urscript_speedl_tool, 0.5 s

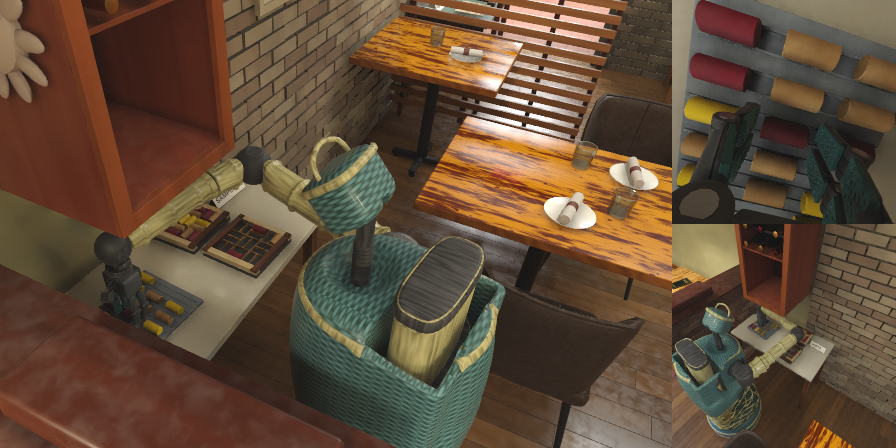R -503 1151 982, 0 100 0, -87 0 50, 59. Base. Camera 1202, 3 64 77, 100 -5 0

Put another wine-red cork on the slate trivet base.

speedl(in_tool([0.000, 0.001, 0.005, 0.00, 0.00, 0.00]), a=5)
rq_move(166)
set_base([0.000, 0.000, 0.000])
